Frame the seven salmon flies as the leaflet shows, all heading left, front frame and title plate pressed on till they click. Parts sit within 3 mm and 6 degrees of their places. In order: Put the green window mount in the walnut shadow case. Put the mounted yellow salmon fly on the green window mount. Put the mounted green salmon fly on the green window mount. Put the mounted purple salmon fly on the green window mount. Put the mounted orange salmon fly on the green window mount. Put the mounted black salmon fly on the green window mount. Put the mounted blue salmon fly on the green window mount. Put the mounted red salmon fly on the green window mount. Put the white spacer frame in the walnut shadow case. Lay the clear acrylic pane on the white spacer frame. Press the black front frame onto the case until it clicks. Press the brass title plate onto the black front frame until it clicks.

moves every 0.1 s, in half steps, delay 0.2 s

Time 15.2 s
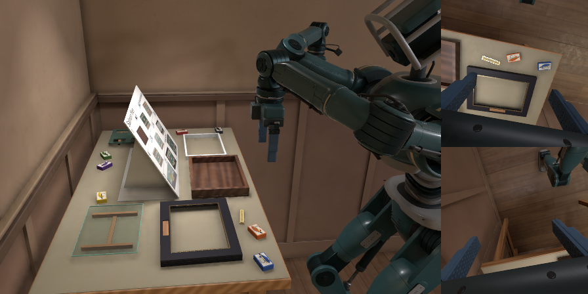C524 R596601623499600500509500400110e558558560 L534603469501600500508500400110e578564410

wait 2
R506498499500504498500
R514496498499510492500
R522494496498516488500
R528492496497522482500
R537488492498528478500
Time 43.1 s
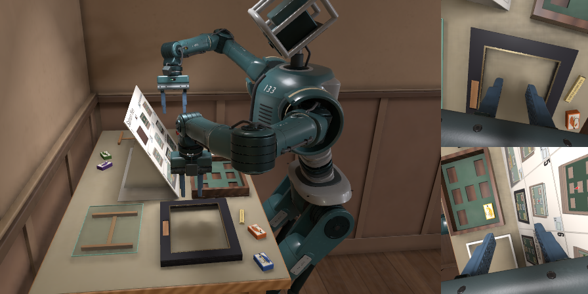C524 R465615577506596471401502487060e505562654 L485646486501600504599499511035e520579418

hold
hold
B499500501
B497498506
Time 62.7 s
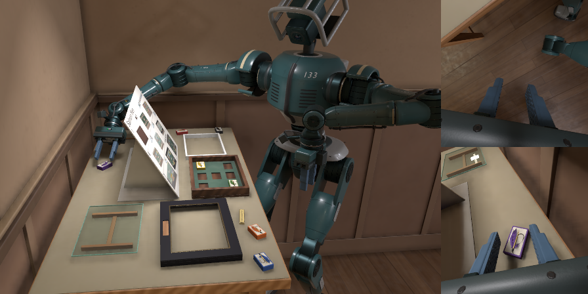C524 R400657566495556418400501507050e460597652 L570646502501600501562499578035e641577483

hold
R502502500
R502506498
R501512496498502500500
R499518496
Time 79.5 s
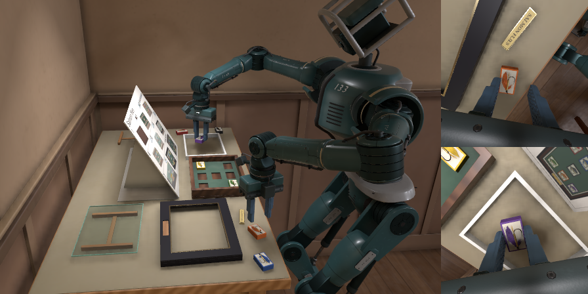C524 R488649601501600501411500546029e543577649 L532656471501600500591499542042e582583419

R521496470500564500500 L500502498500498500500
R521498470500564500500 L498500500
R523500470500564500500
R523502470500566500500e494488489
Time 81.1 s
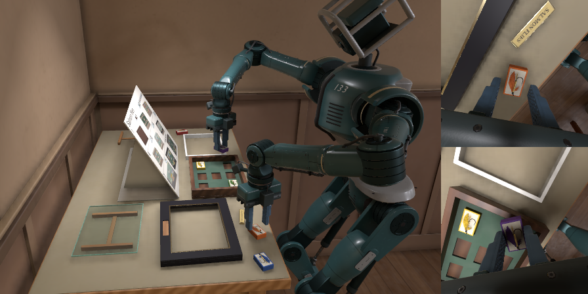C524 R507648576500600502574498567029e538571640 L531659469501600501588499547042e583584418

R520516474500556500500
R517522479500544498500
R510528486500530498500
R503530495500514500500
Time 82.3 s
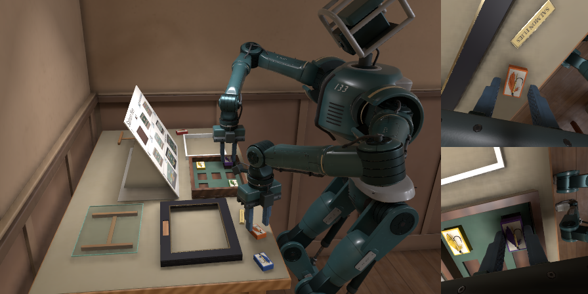C524 R513657568500600502599499513029e534572634 L531660469501600501588499547042e583584418

R500508500 L500510500
R500508500 L500504500
R500508502
R500508502
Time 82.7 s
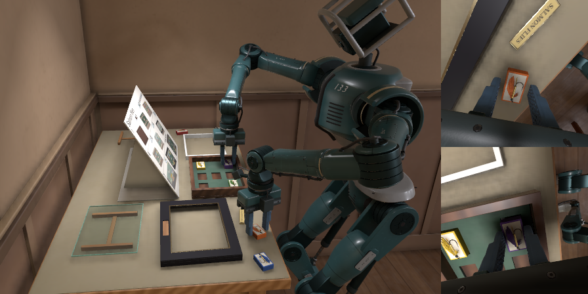C524 R513660568500600502599500513029e533573633 L531663469501600500588499547042e582585419

R500506500
hold
hold
R500502500500502500510 L500500500500500500460
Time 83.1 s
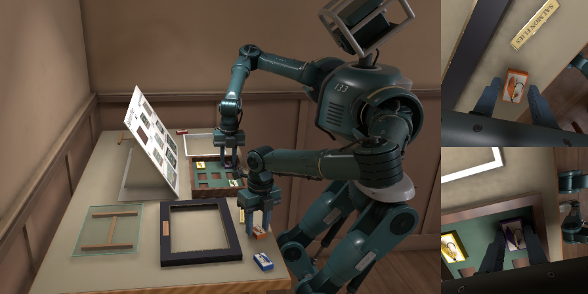C524 R513661568500600502599500513029e533574633 L531663469501600500588499547042e582585419

R500502500500502500507 L500500500500500502460
R498502500500500500500 L500500500500500500460
hold
R500498500
L500500500500502500463
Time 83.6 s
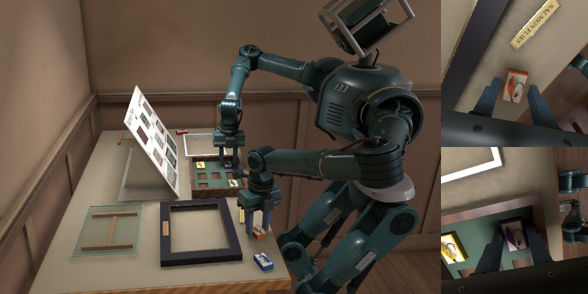C524 R513662568500600502599500513036e533574633 L531663469500600500588500547042e582585418

hold
hold
R500484500 L500486500
R500454500 L500460500
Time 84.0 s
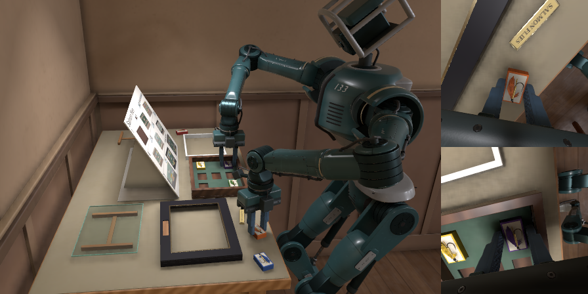C524 R513661568500600502599500513036e533574633 L531663469501600500589499546029e582585419

R499438518502500500500 L498440512
R496438549510498500500 L494432537500504500500e480468513
R493456580516498501500e533466541 L487442567500508500500
R490476603521498503500 L482462590500512500500
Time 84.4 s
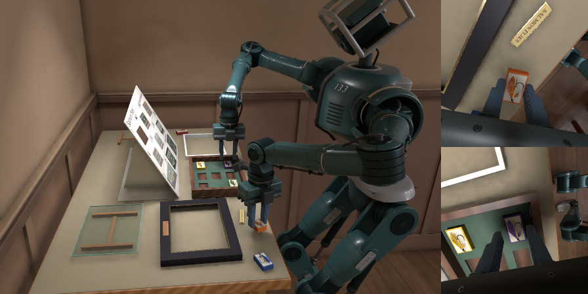C524 R513653570500600502599500513036e535570635 L531656470500600500589500546029e582583418

R490490613523498502500 L480480603500514500500
R490498615525498502500 L479492607500514500500
R491500617525498502500e537516555 L478498611500516500500
R491502617525498502500e538532557 L477500609500516502500
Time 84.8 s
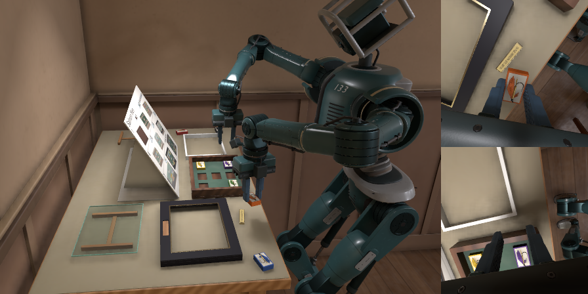C524 R511647590498599516599500514036e543566645 L528647488500600500592500539029e569578427

R489502617525500504500e539534552 L479500609502514502500
R488500615525500504500e543532550 L479500607502514500500
R490500615525498504500e544532546 L479500607500514500500
R491502617525498504500e545524541 L479500609500516502500
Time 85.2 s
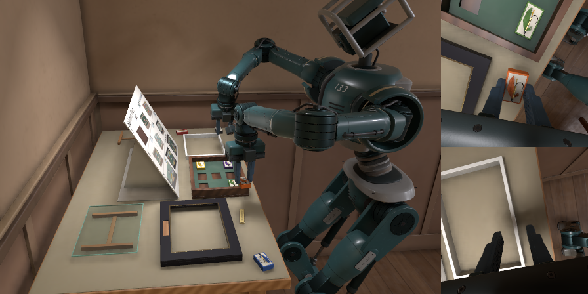C524 R509646615495594533599499516036e551571657 L523647512500600500596500528029e553577444

R490502615523498504500e542522534 L479506607500516502500
R490504615525498504500e542528532 L479512605502514502500
R489518609523498502500 L482522590502512502500
R492532599521498503500e528534520 L486534565500508502500
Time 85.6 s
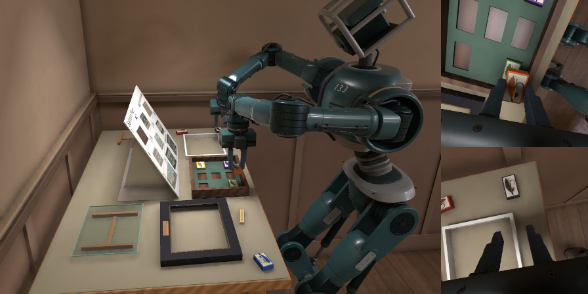C524 R506646640492587549599499517036e561577666 L519647535501600499599500517029e543578465

R493540572515498504500 L492538536500504500500
R496542539509498503500 L496532513
R498532514 L498522500
R498516502 L500510498
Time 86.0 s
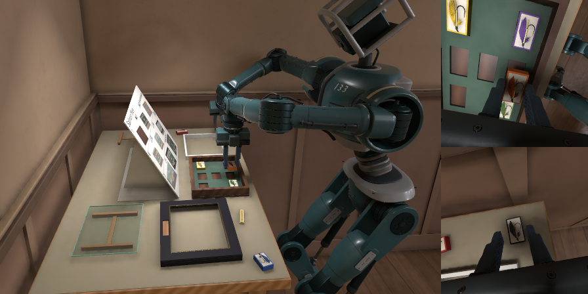C524 R505652660490579560598499518036e567583670 L516653550500600500599500511029e539582480

hold
hold
hold
hold
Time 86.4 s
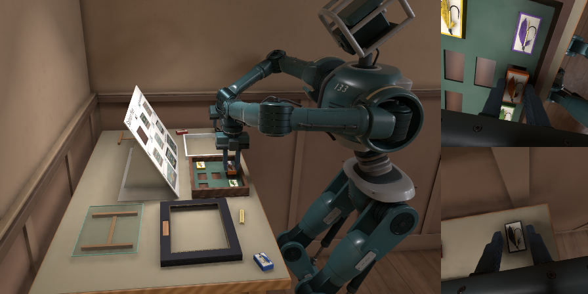C524 R504657662489578561598499519036e567585670 L516656550500600500599500511029e539584480

R500510498 L498508500
R497520496502500500500 L498516500
R498522498e491514497 L500516500
R500518500 L500512500
R502512502 L500510500
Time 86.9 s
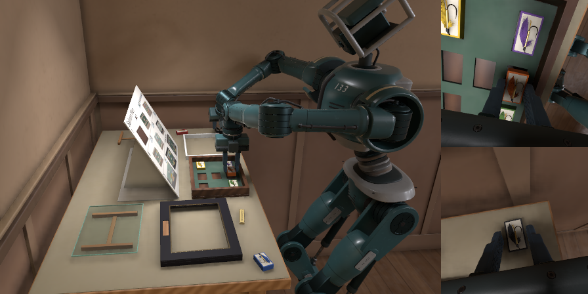C524 R504660661489578562598499519036e565586669 L516659550500600500599500511029e539585481

L500508500
L500508500
L500510500
hold
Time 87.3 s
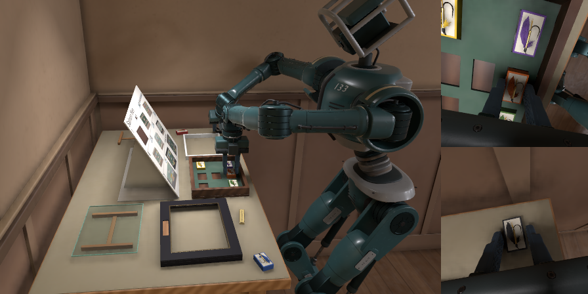C524 R504662662489578562598499519036e565587669 L516660550500600500599500511029e539586481

hold
hold
R500500500500500500464 L500500500500500500510
L500500500500500500507
hold
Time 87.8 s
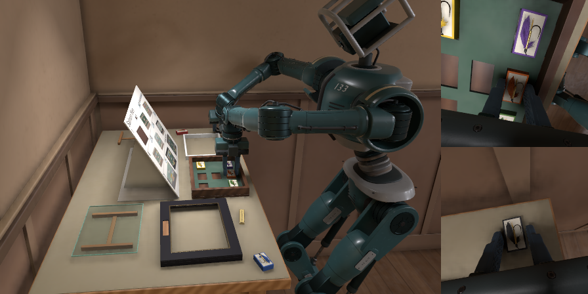C524 R504662661489578562598499519036e565587669 L516661550500600500599500511029e539587481

hold
hold
hold
R500486500 L500486500
R500462500 L500462500
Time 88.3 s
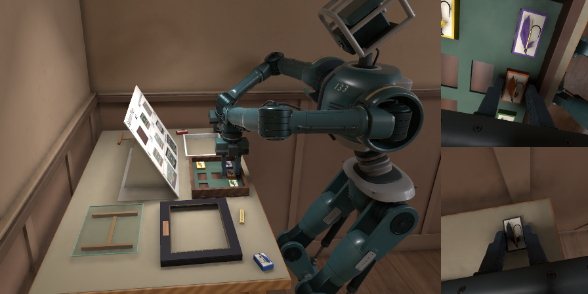C524 R504662661489578562598499519029e565587669 L516661550500600500599499511036e539587481

R500442486 L503446483
R500430464500502500500 L509446454502498500500
R498438436 L510458423502494500500
R497458407500502500500 L513474403500492498500
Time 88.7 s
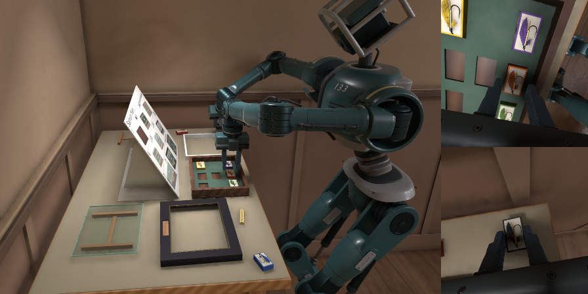C524 R504654661489578561598499519029e566585670 L516655549500600500599500511036e539583479

R497482395e434484454 L516490396500492498500
R497494391500502500500e428484445 L517498392500492498500
R498498389500502500500e429490439 L517500392500492498500
R498500389e430496432 L517500392498492500500e553492414
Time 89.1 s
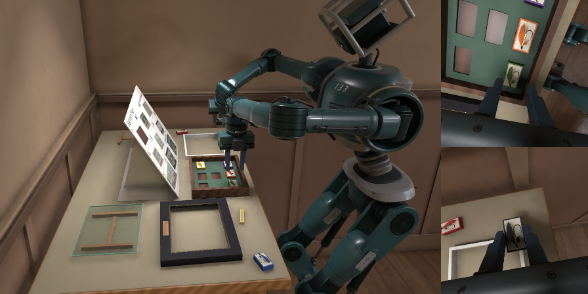C524 R504645643489578562598499518029e557582664 L518648530500600501599499516036e545579460

R498500391500502498500e433496426 L517500392498492500500e558492420
R498500389e438484415 L515500392500492498500e564500419
R496500389498502500500e442472406 L515502392500492498500e569502426
R496500387e449474399 L517502392500492500500
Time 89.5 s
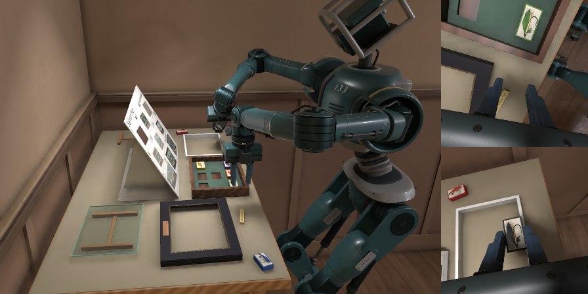C524 R503645619490577563599499516029e542580649 L522648506500600501598500522036e556578440

R498500389e459476399 L517500394500492500500
R498500391498502500500e467480394 L517500394500492498500
R498500391e474484391 L515500392498492498500
R498500389500502500500e482488389 L515500392498492500500
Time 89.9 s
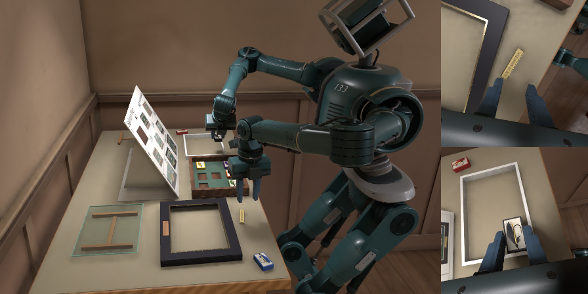C524 R503645595491578562599500515029e531575628 L525648483500600501596499527036e572579425

R496502389e490496390 L517502392500492500500
R497504391e498500391 L517508392500492500500
R497510395498502500500e505508394 L514518398498492498500
R498518399 L514532409498492498500
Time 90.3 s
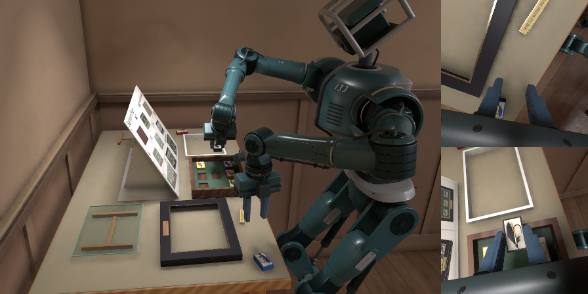C524 R503645571492577563599500514029e527573603 L529648459501600501594499533036e589581416

R499528421 L511542433500494500500
R500534451 L506542463
R499528480 L502530486
R499516496 L499514496
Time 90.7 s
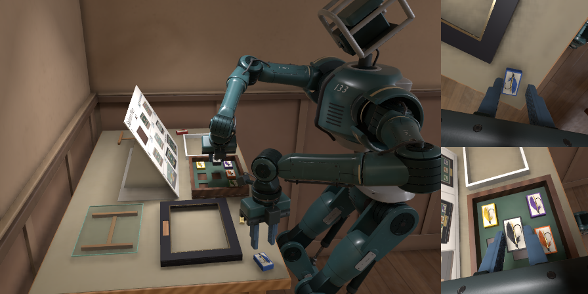C524 R502648550492578563599500512029e529577582 L532655440501600501592499538036e600585412

R498504500
hold
hold
R502504502 L500510502498498500500
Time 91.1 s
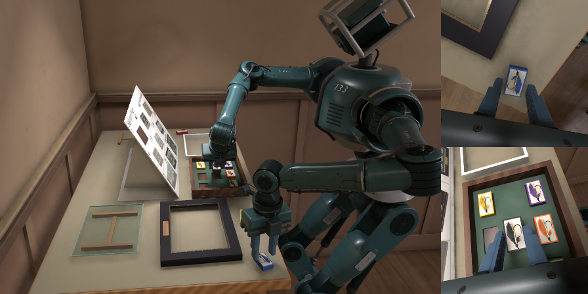C524 R502652547492578562599500513029e529580579 L532659438501600501592499538036e600586412

R503510504502500500500 L502520502
R501520504 L502524502
R500526502 L500520500
R500520500 L500512500
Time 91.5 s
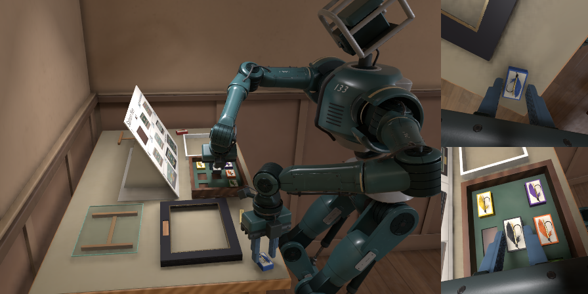C524 R503654548492577563599500513029e529581579 L532662439501600500592499539036e600586412

R500512500
R500508500
R500508500
R500510500
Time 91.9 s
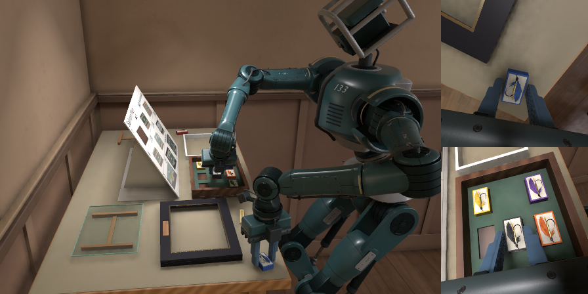C524 R503658548492577563599500513029e529583579 L532664439501600500592499539036e599587412

R500510500
hold
hold
hold
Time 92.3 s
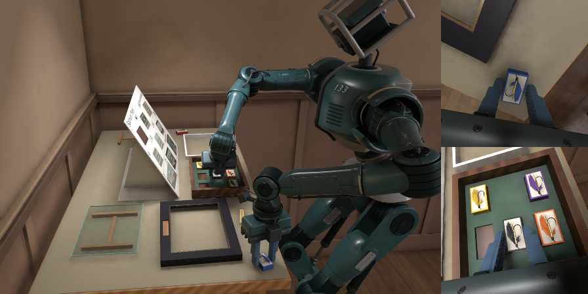C524 R503659548492577563599500513029e529585578 L532664439501600500592499539036e599587412

R500500500500500500510 L500500500498500500464
R500500500500500500507
hold
hold
R500486500 L500486500
